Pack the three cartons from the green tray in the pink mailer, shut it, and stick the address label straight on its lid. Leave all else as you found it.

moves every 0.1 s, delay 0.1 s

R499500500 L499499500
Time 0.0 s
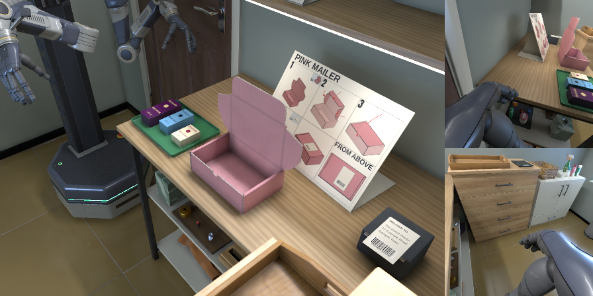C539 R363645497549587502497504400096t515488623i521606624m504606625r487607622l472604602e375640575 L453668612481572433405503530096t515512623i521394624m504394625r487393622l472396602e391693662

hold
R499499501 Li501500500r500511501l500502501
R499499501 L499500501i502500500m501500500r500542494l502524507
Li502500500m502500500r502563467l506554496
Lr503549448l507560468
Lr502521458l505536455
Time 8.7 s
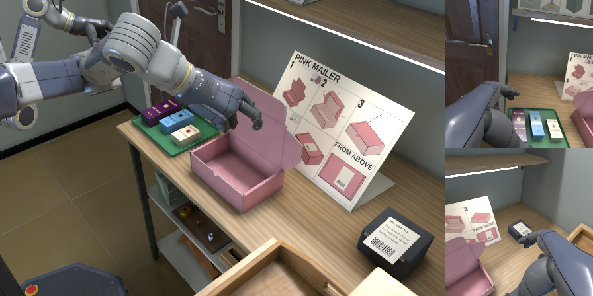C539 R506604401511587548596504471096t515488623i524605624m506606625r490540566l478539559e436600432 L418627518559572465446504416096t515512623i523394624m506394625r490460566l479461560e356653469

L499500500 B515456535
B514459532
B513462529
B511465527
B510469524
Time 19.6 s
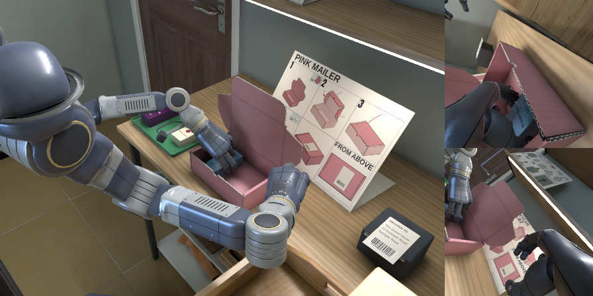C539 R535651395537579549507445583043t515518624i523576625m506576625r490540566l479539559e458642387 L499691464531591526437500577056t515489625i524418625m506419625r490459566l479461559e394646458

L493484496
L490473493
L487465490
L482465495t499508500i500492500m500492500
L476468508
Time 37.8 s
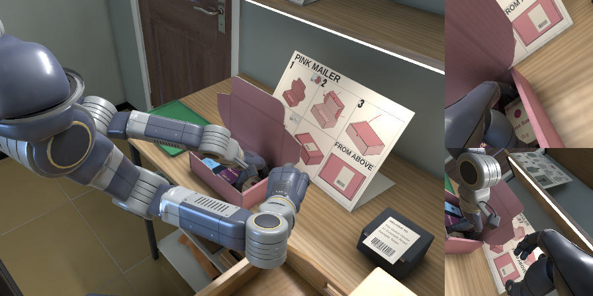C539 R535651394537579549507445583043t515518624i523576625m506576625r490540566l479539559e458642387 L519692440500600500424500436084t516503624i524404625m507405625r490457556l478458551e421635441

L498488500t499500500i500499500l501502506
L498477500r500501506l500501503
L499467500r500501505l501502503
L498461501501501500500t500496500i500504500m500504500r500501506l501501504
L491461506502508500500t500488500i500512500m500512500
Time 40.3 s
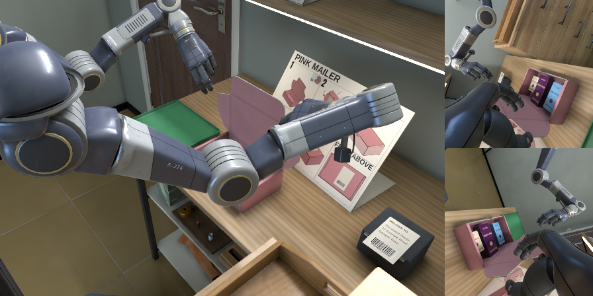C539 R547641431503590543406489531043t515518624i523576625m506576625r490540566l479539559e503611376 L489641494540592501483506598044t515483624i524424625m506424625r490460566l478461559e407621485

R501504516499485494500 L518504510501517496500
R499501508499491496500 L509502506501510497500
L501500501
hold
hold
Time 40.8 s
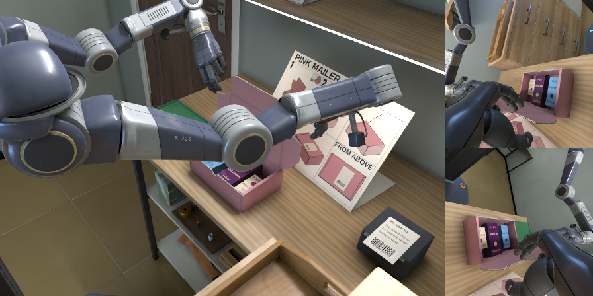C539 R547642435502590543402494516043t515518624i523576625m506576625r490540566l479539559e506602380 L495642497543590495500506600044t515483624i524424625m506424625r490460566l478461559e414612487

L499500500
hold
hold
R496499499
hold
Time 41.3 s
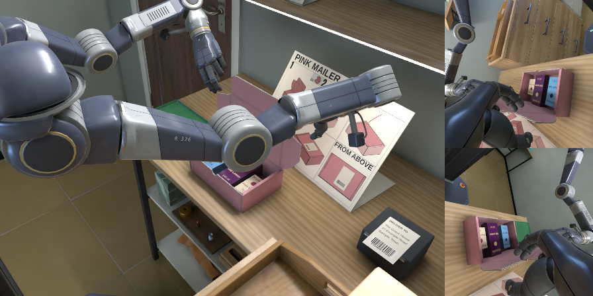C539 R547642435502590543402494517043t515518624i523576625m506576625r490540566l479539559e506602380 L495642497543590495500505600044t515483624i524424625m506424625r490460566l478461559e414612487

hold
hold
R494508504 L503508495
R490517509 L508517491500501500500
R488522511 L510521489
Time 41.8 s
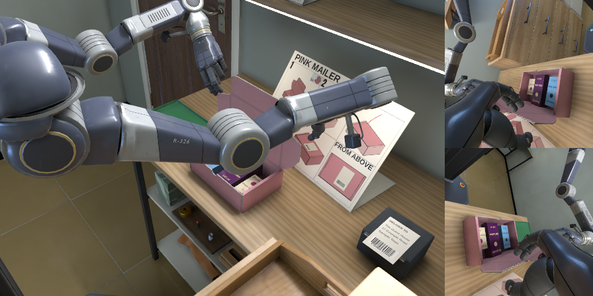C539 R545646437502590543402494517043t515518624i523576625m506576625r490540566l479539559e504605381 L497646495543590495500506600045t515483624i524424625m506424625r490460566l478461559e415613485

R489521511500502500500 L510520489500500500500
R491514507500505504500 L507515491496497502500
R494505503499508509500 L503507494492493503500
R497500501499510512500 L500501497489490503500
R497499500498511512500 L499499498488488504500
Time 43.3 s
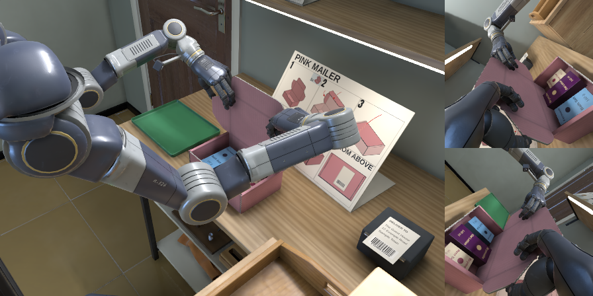C539 R537653440504592539445470578045t513516624i523576625m506575625r490540566l479539559e485634375 L499653487538593496434530569045t513484624i524424625m507424625r490460566l478461559e402636472

R491500500502517500500t503503500m500502500 L498500493500482497500t504498501
R491501501503518500500 L499501492500482497500e483516483
R491502502503518499500t504503500 L500502491500482497500e484515482
R491502503503517499500 L500502491501482497500t504498500m499498500
R491502504503517499500 L501502491501483497500t504499500
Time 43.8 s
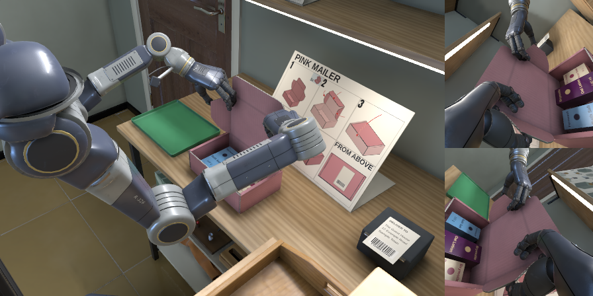C539 R533653441518590540474466590044t514518624i523576625m507576625r490540566l479539559e470644372 L498653484542590511416534543043t514482625i524424625m506426625r490460566l478461559e393645461

R491503505503516499500 L503502490500484497500m500497500
R489502506503513501500t504501500 L504502489499486496500t504500499
R489502507504511502500 L505502488497489496500t504500499m500496500
R490502508505508501500 L506502488497492496500t504500500m500495501
R490502508505505500500 L506502489499494496500t504500500
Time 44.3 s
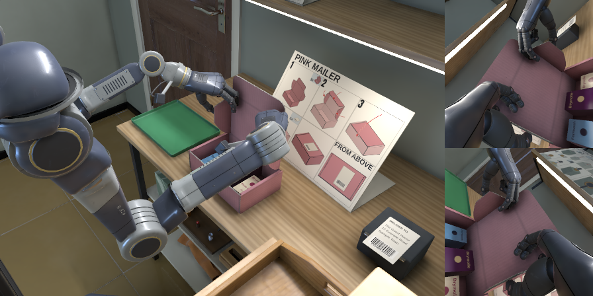C539 R529653444527587541496459591044t515518624i523576625m506577625r490540566l479539559e457649367 L501653479545587519411541521044t515483624i524424625m506425625r490460566l478461559e389649452

R490502509m500499500 L507502489
R491501509500501498500 L507502490502500500500
R495501506 L505502494
L501501497
Rt503501500
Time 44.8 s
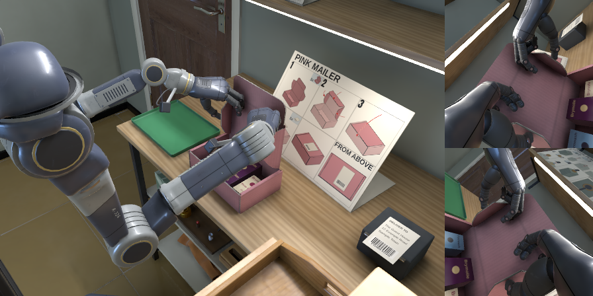C539 R526654447529586541498457590044t516518624i523576625m506576625r490540566l479539559e454650366 L504654475546586521412542519046t516483624i524424625m506422626r490460566l478461559e389649451

hold
R498498499t502498500i500502500m500502500 L499499499t501500500i500498500m501497499
R497490494 L494491498t501501501
R495482489 L488481497
R494476485500500500500t500500501 L484474496500499500500m500501500
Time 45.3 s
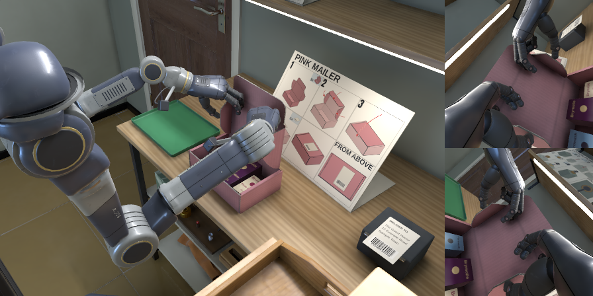C539 R525650445529586541498457590048t517515624i523578625m506578625r490540566l479539559e454650366 L501650475546586521412542520051t516486625i524422625m507419625r490460566l478461559e388649451

R495474482500500502500t499501500i500497500m500497500 L485471496499497499500t500498500i500504500m500504500
R505478479501502506500t498509499i500496500m500496499r500500499 L494470495497491498500t498500499i500505500m499511500
R514485478502503511500t499511498i500496500m500496499r500500497l500500498 L504470492494484498500i500505500
R520491478502504514500t499505499i500498500m500498500r500500499l501500500 L511472491493480497500i500505500m500505500
R522494479502504515500t499496500i500501500m500501501r500500501l500500501 L515474491493479496500t500497500i500501500m500499500
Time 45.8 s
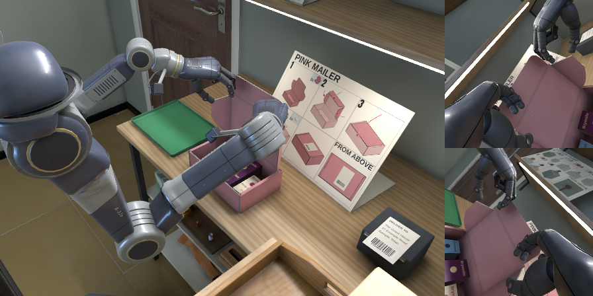C539 R529640434518589542508456589035t516524623i523574625m506574624r490540565l479539558e461648368 L500634471544586524411546497041t515485624i524428625m506430625r490460566l478461559e393648450

R522497481501504516500t499494501 L518476492493478496500t500489499i499503499m500502499r500500498l501500499
R524501486501504515500 L522479494493478495500t500495500i500502500m500501500r500501500l501500500
R529510495501504515500 L528485496493478495500t500496500
R533518503501504515500 L532490498493479496500t500498500m500501500r500500501
R529519507500503512500 L528493499495482496500t501488498i499504499m500506499r500499498l500499498
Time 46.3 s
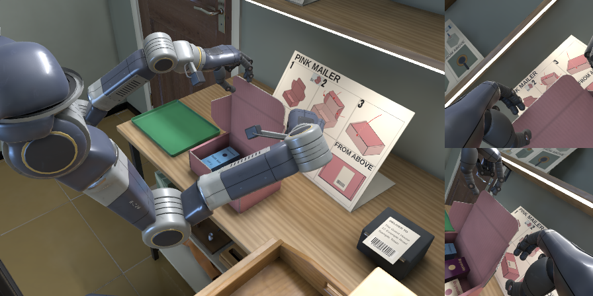C539 R544644429494590544528459587042t515518624i523575625m506575625r490540566l479539560e475642372 L514624469540587530425549456032t515477624i524431625m506430625r490460566l479461559e412640448

R521515507500502508500 L521495500497486496500t500499500i500501500m500501500r500499500l500500501
R510508504 L510496500498493498500t500493499i500504499m500503499r500500499l500500499
Lt499504501i501498501m500497501r500500501l500500501
L497499500
R497499501500500500500
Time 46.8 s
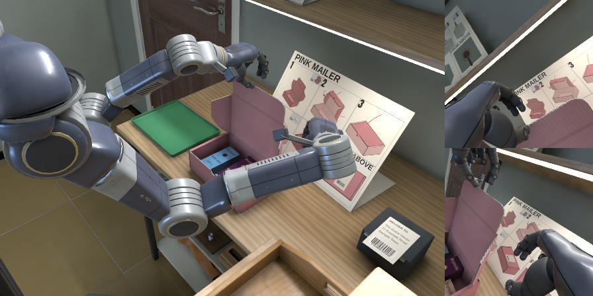C539 R550648431488589544532461586042t515518624i523575625m506575625r490540566l479539560e479639373 L520623469538587532433550445027t515473624i524432625m506432625r490460566l479461559e418636447

Li500499500
hold
hold
R499499500
R500498500
hold
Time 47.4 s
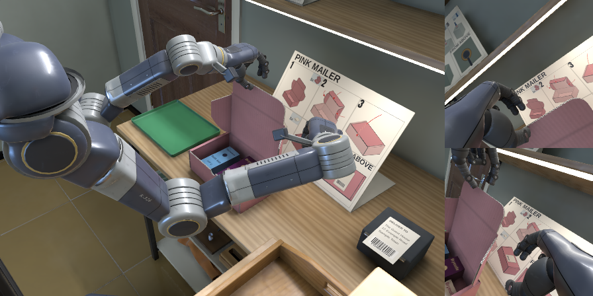C539 R550649431488589544532461586042t515518624i523575625m506575625r490540566l479539560e479638373 L521623469538587532433550445029t515475624i524431625m506431625r490460566l479461559e418636447

hold
hold
Re499498506
Re498496515
Re497494521
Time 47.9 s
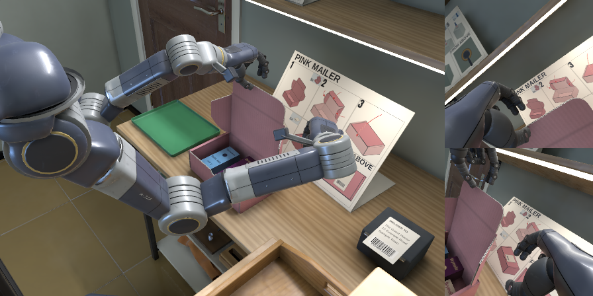C539 R550648431488589544532461586042t515518624i523575625m506575625r490540566l479539560e479638376 L521623469538587532433550445029t515475624i524431625m506431625r490460566l479461559e418636447

Re498492523
Re498490523
R499500500e498489522
Re499487522
Re499486522
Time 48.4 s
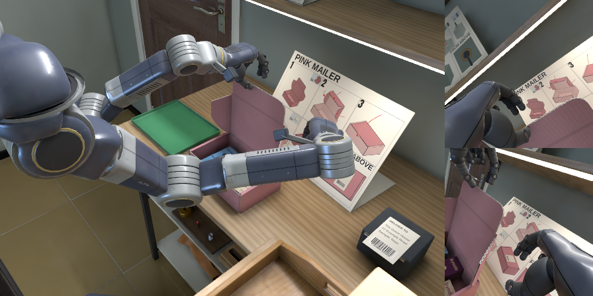C539 R550649431487589545532461586042t515518624i523575625m506575625r490540566l479539560e477632389 L521623469538587532433550445029t515475624i524431625m506431625r490460566l479461559e418636447

Re500484522
Re501482521
Re501481520
R499499499499501500500e502480520
Re503478519
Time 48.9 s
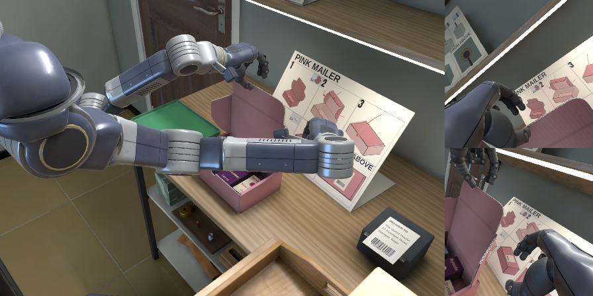C539 R550649431488589545533461586042t515518624i523575625m506575625r490540566l479539560e477623400 L521623469538587532433550445029t515475624i524431625m506431625r490460566l479461559e418636447

Re504476517
Re504479513
R498499501
hold
hold
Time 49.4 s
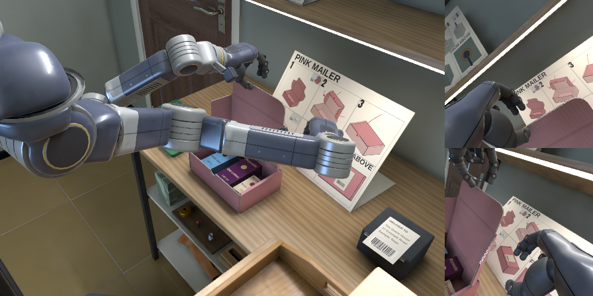C539 R550648431488589544533461586042t515518624i523575625m506575625r490540566l479539560e478615406 L521623469538587532433550445029t515475624i524431625m506431625r490460566l479461559e418636447

L498506498t500497500i500504500m500504500
L498512497i499502500m500502500
L498513497t501493499i499504499m500504499r500500498l500500498
L498511499t500496500i500505500m500505500r500501500l500501500
L498510500r500500501l500500501
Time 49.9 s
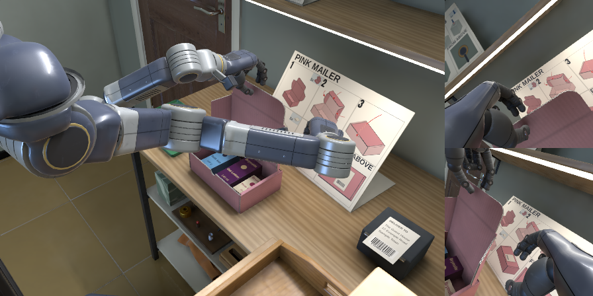C539 R550648431488589544533462586042t515518624i523575625m506575625r490540566l479539560e478615406 L520628468538587532433550445019t516469624i523436625m506436625r490460565l478461558e416638446

L498509500t499498501i500504501m500504501r500500501
L499505500t500497500i500505500m500505500
Lt500496500i500506500m500505500
Lt500496500i500507500m500506500
Lt500496500i500506500m500505500
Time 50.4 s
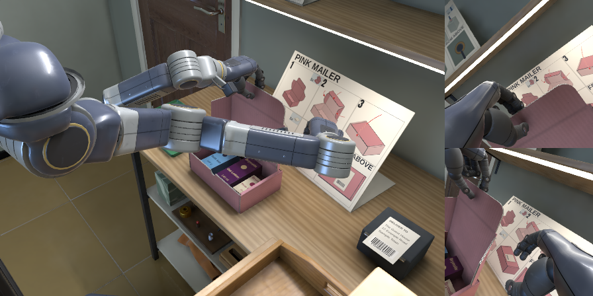C539 R550648431488589544533462586042t515518624i523575625m506575625r490540566l479539560e478615406 L520631468538587532433550445007t515465624i524444626m506443626r490460566l478461560e415639446

L498499500t500496500i500506499m500506499
L497499499501500499500t500499499i500503499m500501499
L493501496504500495500t501493497i499504498m500502498r500500499l501500499
L488502492507500491500t501488496i498505498m500503498r500500497l501500497
L485503490508500489500t501487496i498506498m500505498
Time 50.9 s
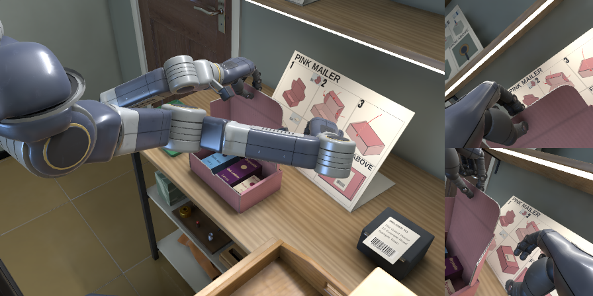C539 R550649431488589544533462586042t515518624i523575625m506575625r490540566l479539560e478615406 L518631466544582537437557448002t515463624i524447625m506447625r490460565l479461559e410642445

L485504489509500489500r500500497l501500497
L485506489510500488500i498507497r500500497
L486509490510500488500r500500497l500500498
L487512491511500488500r500500497l500500498
L488515492511500487500
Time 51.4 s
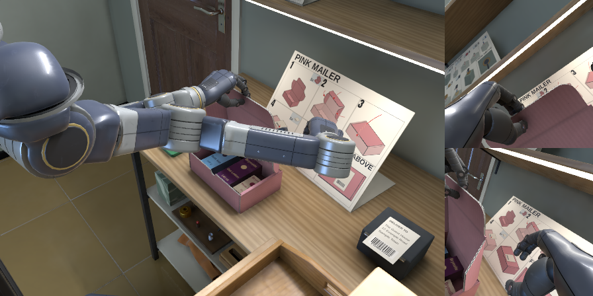C539 R550648431488589544533461586042t515518624i523575625m506575625r490540566l479539560e478615406 L511633461561561550453579461000t515462623i523446625m507447625r490460560l479461555e394649441

L490519494510500487500t501490497m499506497r500499497l500499498
L494523496510500488500
L498525500508500491500t501493498i498510497m499508496l500499498
L502525502505500494500t501497499i499507498m499506497
L505523505503500497500t500501500i500502499m500503499l500500501
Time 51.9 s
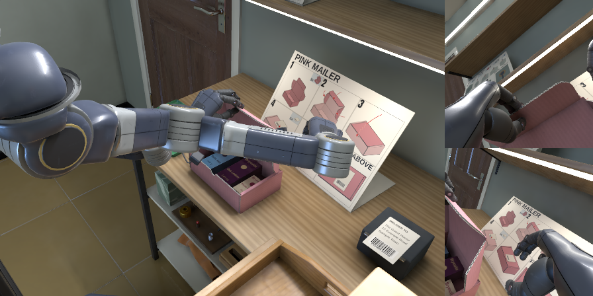C539 R550648431488589544533461586042t515518624i523575625m506575625r490540566l479539560e478615406 L508640458572538558471592475000t515458623i524445626m507445626r490459557l478459552e388651441

R500500500 L505519505t500502500i500499500m500499500r500500501
L504516504t500502500i499497500m500498500
L503516503t500503500i499497500m500498500
L503515503t500504500i499497499m500497499
L503514504t500507501i500497499m500497499r500500503l500500502
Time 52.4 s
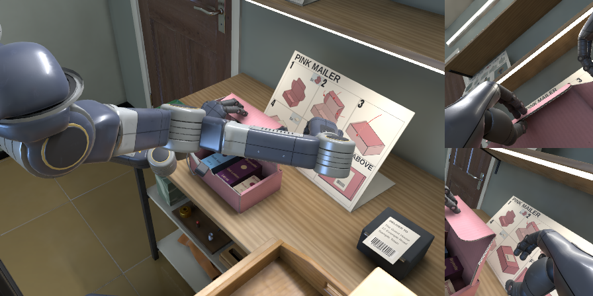C539 R550648431488589544533461586042t515518624i523575625m506575625r490540566l479539560e478615406 L511648460572536559472593477012t515464623i524438627m507437627r490459558l478459553e390651442

Lt500507501i500498498m499499498r500500504
L501505502t500503501i500500498m499502498
Li500502498m499504498r500500502l500500502
Lm499506498r500500502
L498501500t500507500i500495499m499498498
L492497495498500503500t500513500i500487500m499491499r500500502l500500502
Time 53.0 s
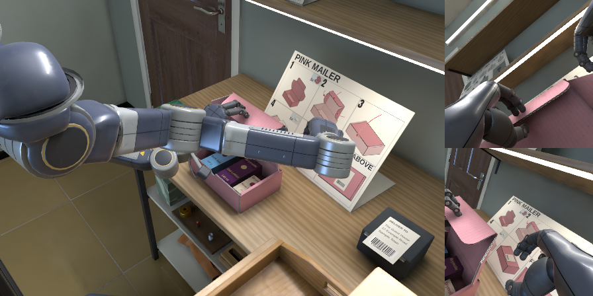C539 R550648431488589544533461586042t515518624i523575625m506575625r490540566l479539560e478615406 L512650461572537559472593477020t515469624i524436624m506433625r490459563l478460557e390651442

L484492489496500505500i500486500m500490499r500500502l501501503
L475486482494499508500i499490500m500493499
L470482483491501511500
L470485501490506513500i500502501
L474489519490510514500i501505501m501502500
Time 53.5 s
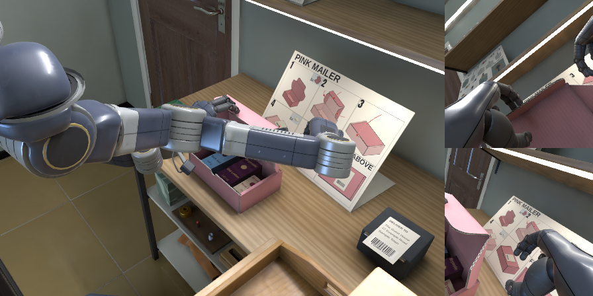C539 R550648431488589544533461586042t515518624i523575625m506575625r490540566l479539560e478615406 L500644454567554552458584467047t515482624i523420624m506421624r491459566l479461560e377653437

L480491525491510511500m501503501
L485493524493509508500
L486495523494509508500m500502501
L486495522494509508500
L487495521493509508500
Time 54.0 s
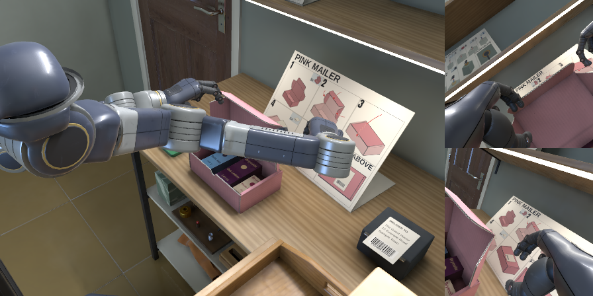C539 R550649431488589544533462586042t515518624i523575625m506575625r490540566l479539560e478615406 L490641466562572530436569465043t515482624i524425625m506424625r491459566l479461560e370653434

L488496522493509508500
L488497522493509508500
L491499529492512509500
L495502537490515511500
L504508542489516509500
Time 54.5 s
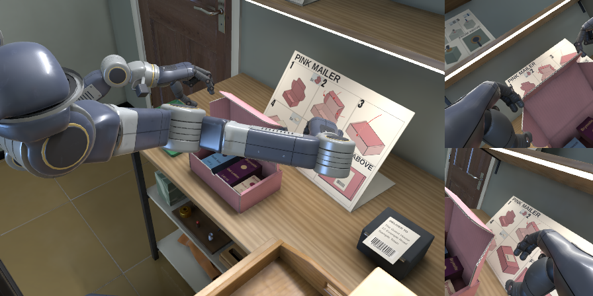C539 R550648431488589544533461586042t515518624i523575625m506575625r490540566l479539560e478615406 L484640480552585508420552470043t515482624i524425625m506425625r491459566l479461560e380652442

L515514543489516507500
L519515538491513505500
L517512530493510503500
L510508518496506501500
L503503506499502500500
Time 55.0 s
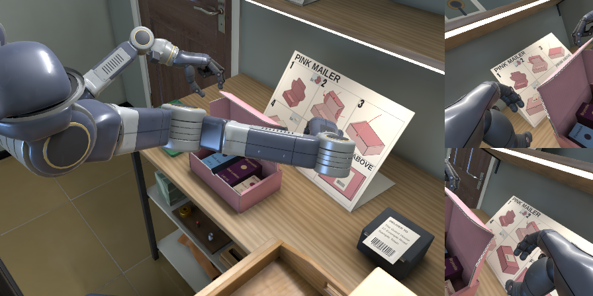C539 R550649432488589544533462586042t515518624i523575625m506575625r490540566l479539560e478615406 L492648500541589481409539484043t515482624i524425625m506425625r491459566l479461560e395644461

hold
L499499499500500500500
hold
hold
R494501504500501500500 L504501493
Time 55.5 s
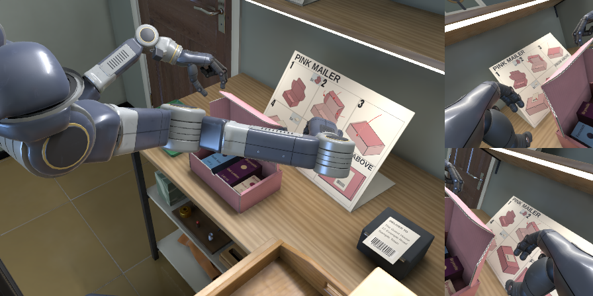C539 R550649431488589544533462586042t515518624i523575625m506575625r490540566l479539560e478615406 L492648501541589480409539485043t515482624i524425625m506425625r491459566l479461560e395644462

R485503510500503501500 L511503484501501500500
R479504514500504501500 L514504479501502500500
R479503514499504501500 L514503479
R481503512499503501500e479501510 L511502481
R484501509 L507501482499498500500
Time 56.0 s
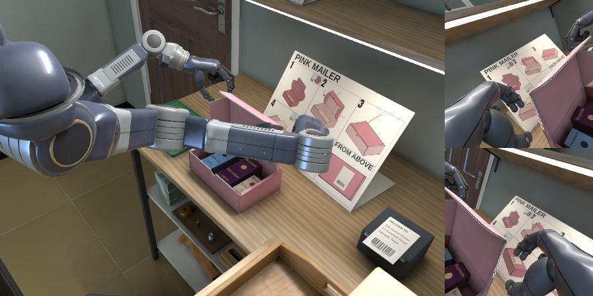C539 R542650438489589544538463585042t515518624i523575625m506575625r490540566l479539560e466618411 L499650492540589480409538487043t515482624i524425625m506425625r491459566l479461560e397645459

R487499507501502500500 L504500484498496500500
R488498507501503501500 L503500486498494500500
R488498507501502500500 L504498487499494500500
R489498508501500498500t501501500 L505497488500497499500t501499500
R488499504502498496500t501502500 L502499487502501497500
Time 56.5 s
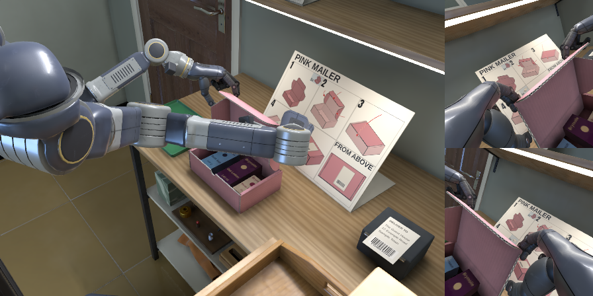C539 R535650442491589546541462583044t514517624i523576625m506575625r490540566l479539560e458619414 L502650484542589481410538479044t514483624i524425625m506425625r491459566l479461560e395646455

R485502497503495494500 L494502486505504496500t502497500
R482505491503493492500t502503500 L488504485507506495500
R481507488504494491500t502504500i501498501 L485506485508506494500t503496500
R480510488505495490500t501506499i500498500m500498499r500500499e485512494 L483509484509505493500
R481513488505496490500t501509499i500496500m500496499r500500497l500500498 L483513484509504493500
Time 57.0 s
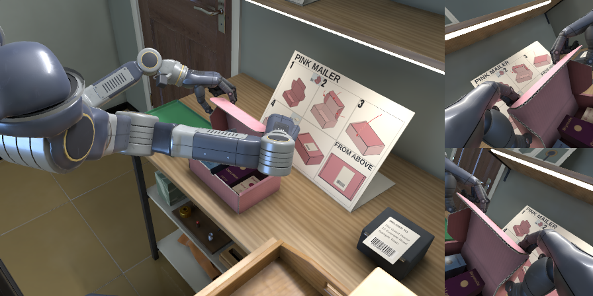C539 R527653439499586551528452583044t514517624i524577626m506575625r490540566l479539560e450625411 L497652477549587488413548491044t514483624i524424625m506425625r491459566l479461560e386651447

R482515488505497489500t501511498i500494499m500495499l501500497 L484515486509504493500
R484516488504497489500t501508499i500495499m500497500r500500497 L485517486510503493500t503497500
R487517488504498489500t501504499r500500497l501501497 L486518488510501492500
R489518489505499490500t501500501i500497500m500500501r500500497 L487518491509501493500i499502501
R492517491504500491500t501499500m500501500r500501498l500500498 L489516493508501494500
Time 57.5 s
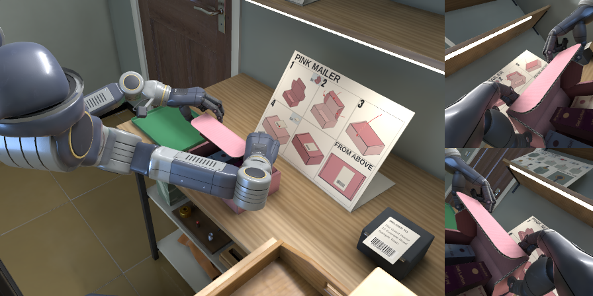C539 R519661433514580559512440579034t514524623i523576625m506570624r490540562l479540556e440633405 L489661471560580501420560505043t515481625i524423625m506425625r491459566l479461560e373653435

R495515492503500492500t501499500i500498500l500500499 L492514496508500494500
R497510494502500494500t501499500m500502500r499501501l500500501 L494510498505499496500
Ri500499500 Li500503499
Rt500496501m500504501r500499505l500499504
Ri500499500r500499505l500499504
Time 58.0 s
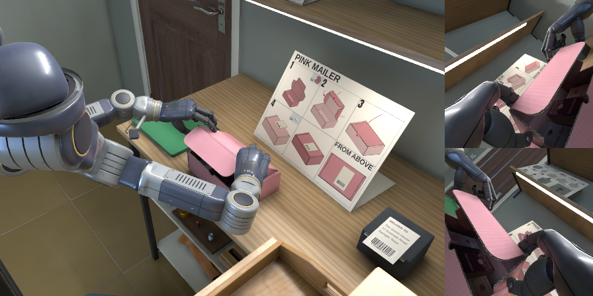C539 R517666431522575562506435576038t515522624i524576625m506572625r490541562l479540556e438635402 L487666470566575508425565511042t516481625i523424626m506425625r491459566l479461560e369653431

R499500499r500499503
R499500499r500500501 Li500503499
Lt501499499
R499501499 L500500497t500499499
hold
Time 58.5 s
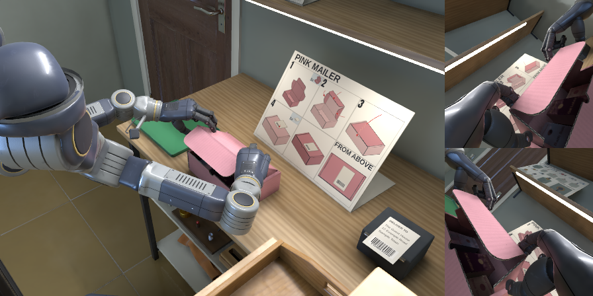C539 R517666431522575562506435576042t515518625i524576625m506575625r490540566l478539559e438635402 L487666470566575508425565511042t516482624i523425625m506425625r491459566l479461560e369653431

Ri500498500
L500499498t501498500i501503500
hold
R499497497t500498500i500500499m500502500e502497503
R498489491 Li500502500
R498481486500501500500i500501500 Li500501500
R496478485500503503500
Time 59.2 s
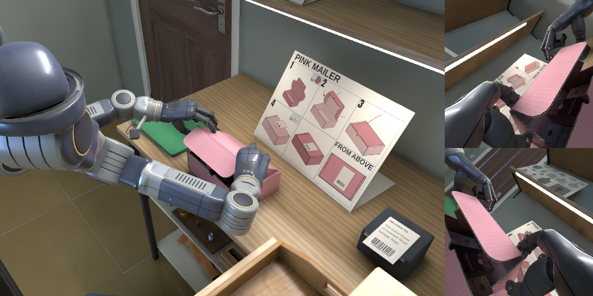C539 R517663428522575562506435576044t515517625i524576625m507577625r490540566l478539559e438634403 L487666469566575508425565511043t515482624i524426625m506425625r491459566l479461560e369653431

R495479487499506507500
R495485493498512512500 Lt501497501i500501500
R494491499497516516500
R493494501497518518500e482474521
R493494500497518518500 Lt501497500i500501500
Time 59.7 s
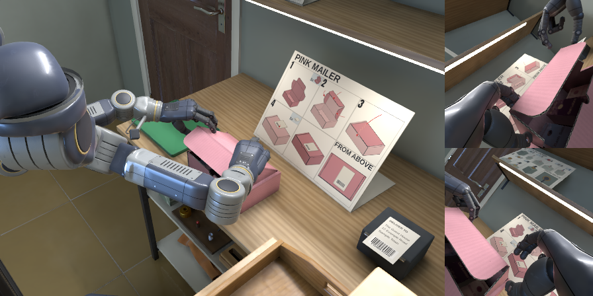C539 R514655424518582555535443574045t515517625i524577625m507577625r490540566l478539559e431626411 L487666469566575508425565511042t515482625i524425625m506425625r491459566l479461560e369653431

R494494500496518518500
R493495503495517517500t500503500m500499500
R486497512495515514500t501507499i500497500m500497499r500500499l500500499 Li500501500
R478499521494511510500t500502500i500499500m500499500r500500501l501500500 Lt501498499
R471502531492506506500t500499500i500499500m500499500r500500501e455462501
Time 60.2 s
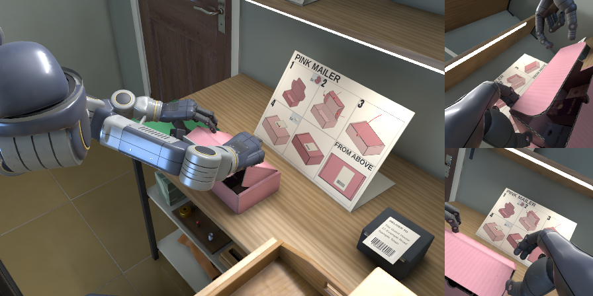C539 R508653428507590544571465561039t515521624i524575625m506575625r490540565l478539559e417608418 L487666469566575508425565511042t515481625i524425625m506425625r491459566l479461560e369653431

R468504536492503503500l500500501e455463495
R471504533493502501500e463467492
R479503524494501500500e475476493
R489501512e488486497
Lt501499500
